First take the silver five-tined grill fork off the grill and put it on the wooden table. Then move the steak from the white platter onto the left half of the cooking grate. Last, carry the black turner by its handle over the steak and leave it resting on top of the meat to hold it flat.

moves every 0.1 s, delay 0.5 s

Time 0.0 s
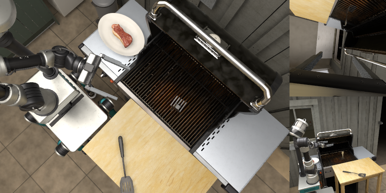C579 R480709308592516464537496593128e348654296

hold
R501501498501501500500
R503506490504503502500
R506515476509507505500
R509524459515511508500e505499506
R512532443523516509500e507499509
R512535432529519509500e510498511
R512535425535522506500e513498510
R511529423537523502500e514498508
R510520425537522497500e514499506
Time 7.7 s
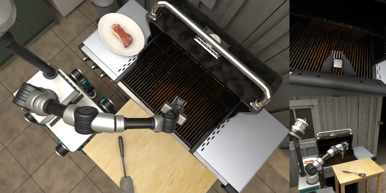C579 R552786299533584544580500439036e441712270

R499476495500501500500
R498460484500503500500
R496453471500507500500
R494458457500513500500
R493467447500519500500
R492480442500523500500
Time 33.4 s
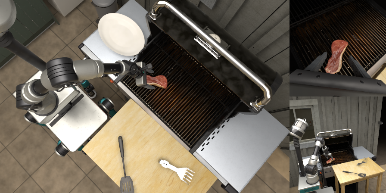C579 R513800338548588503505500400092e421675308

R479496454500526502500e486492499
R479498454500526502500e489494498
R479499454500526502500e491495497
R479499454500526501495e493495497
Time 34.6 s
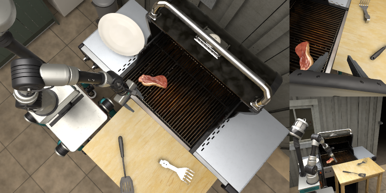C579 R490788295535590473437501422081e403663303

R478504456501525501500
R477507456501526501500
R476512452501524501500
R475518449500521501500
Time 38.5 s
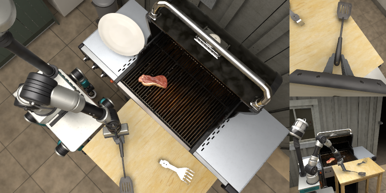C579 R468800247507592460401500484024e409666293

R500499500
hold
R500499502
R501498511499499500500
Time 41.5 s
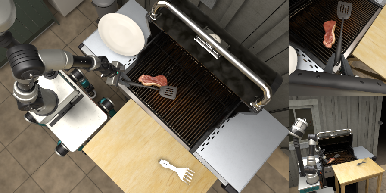C579 R478799337544589492482500402024e403665318

hold
R500502501
hold
R500501500500499500500
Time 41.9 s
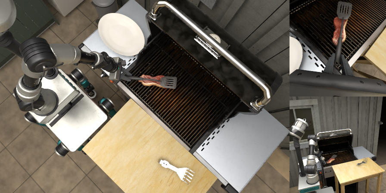C579 R479809345545589495488500401024e409670325

hold
hold
hold
R500500500500500500538
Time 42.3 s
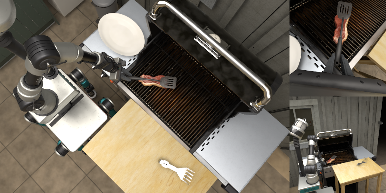C579 R479811345546589495488500401024e410671327

hold
hold
hold
R500499500
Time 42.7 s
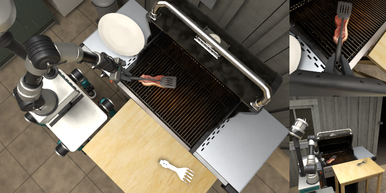C579 R479811345546589495488500401024e410671327

R497491500
R494479500
R491463501
R489450501
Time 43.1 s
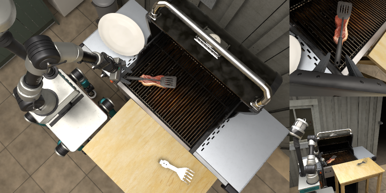C579 R479811345546589495488500401062e410671327

R488443501
R488442501
R490447501500500501500
R493454501
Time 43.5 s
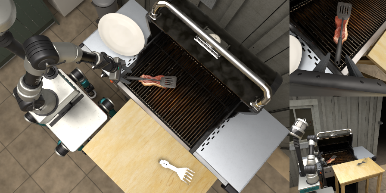C579 R478808345546589495488500401062e406668324

R495464501
R497473501
R498484500
R499492500
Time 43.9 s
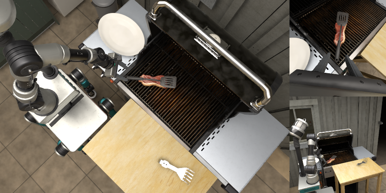C579 R475790346546589495488500401062e394660314

hold
hold
hold
hold
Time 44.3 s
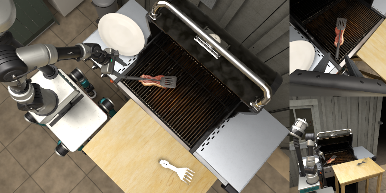C579 R473779346545589495488500401062e387657311

hold
hold
hold
hold
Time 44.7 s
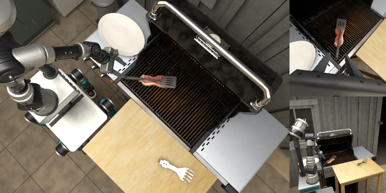C579 R473777346545589495488500401062e387656310

hold
hold
hold
hold
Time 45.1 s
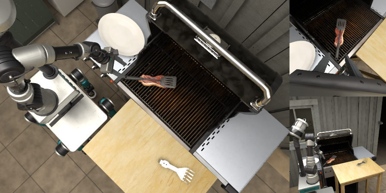C579 R473777346545589495488500401062e387656310

hold
hold
hold
hold
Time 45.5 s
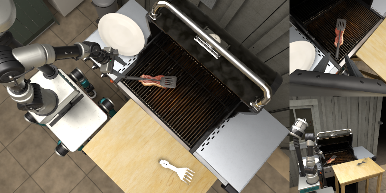C579 R473777346545589495488500401062e387656310

done
